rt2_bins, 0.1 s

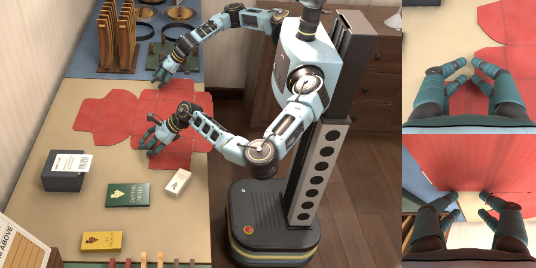R 576 -227 846, 58 -1 -81, 3 100 0, 35, tips 18 -26 131, 19 26 131, -19 25 131, -19 -25 131. L 590 201 847, 68 -3 -73, -4 -100 0, 8, tips 19 12 131, 19 -12 131, -19 -12 131, -19 12 131. Base. Camera 468 1218 1803, -5 -75 -66, -100 2 5

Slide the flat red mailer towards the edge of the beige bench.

0 117 127 128 128 128 127 174 128 128 128 128 128 128 128 128 128 128 128 128 118 127 128 128 128 128 237 128 128 128 128 128 128 128 128 128 128 128 128 128 128 128
